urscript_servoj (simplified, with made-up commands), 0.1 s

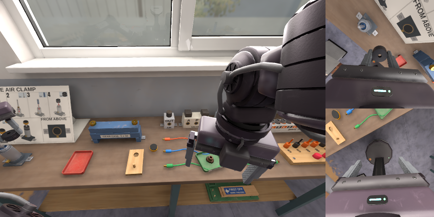R joints 164 23 -114 124 -54 60 -163, 304 -41 282, 0 0 -100, 0 -100 0, 110. L joints 7 128 -40 77 -70 44 130, 263 694 180, 0 -1 -100, 88 -47 0, 42. Torso joints 644. Base. Camera 136 29 549, 76 24 -60, 31 -95 0
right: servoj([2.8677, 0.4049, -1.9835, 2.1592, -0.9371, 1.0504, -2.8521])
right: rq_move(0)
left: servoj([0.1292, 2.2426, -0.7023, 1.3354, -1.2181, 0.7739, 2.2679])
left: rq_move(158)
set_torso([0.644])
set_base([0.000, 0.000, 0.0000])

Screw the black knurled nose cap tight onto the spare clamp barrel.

right: servoj([2.8670, 0.4043, -1.9843, 2.1591, -0.9370, 1.0501, -2.8530])
left: servoj([-0.0036, 2.1844, -0.6915, 1.1157, -1.2381, 0.8515, 2.2772])
left: rq_move(181)
set_base([0.000, 0.000, 0.0001])
